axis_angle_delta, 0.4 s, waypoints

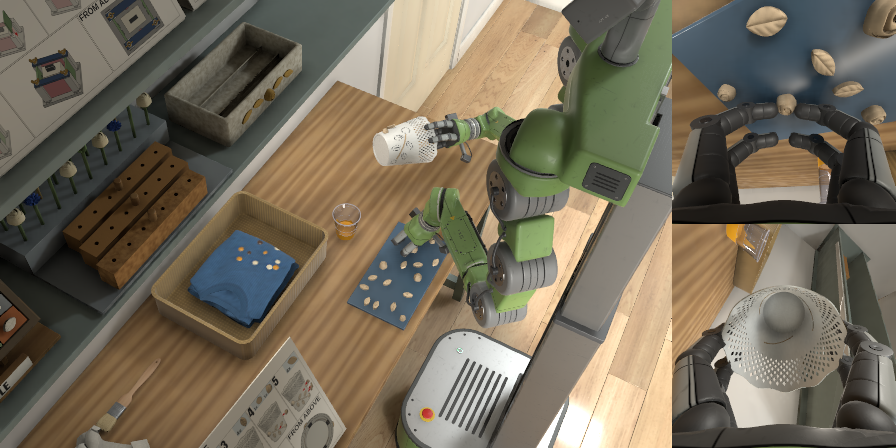R 437 -246 162, 57 81 14, -49 20 85, 112, tips 18 -65 147, 18 63 147, -18 64 147, -18 -62 147. L 346 -25 18, 32 -12 -94, 34 94 0, 15, tips 18 17 131, 18 -14 131, -18 -13 130, -18 13 130. Base. Camera -22 1138 1606, 28 -55 -78, -87 -49 3

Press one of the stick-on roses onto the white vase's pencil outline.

right position: 0.0 0.0 0.0; rotation: 0.38 -0.88 -0.27 0.2; gripper: 9.7; thumb: -0.1 3.0 0.3; index: 0.1 -4.3 0.1; middle: 0.1 -3.9 0.1; ring: 0.1 3.6 0.1
left position: 0.0 0.0 0.0; gripper: 1.5; thumb: 0.0 0.1 -0.1; index: 0.0 0.0 -0.1; middle: 0.0 0.8 0.0; ring: 0.0 -0.8 0.0
base: 0.0 0.0 0.0
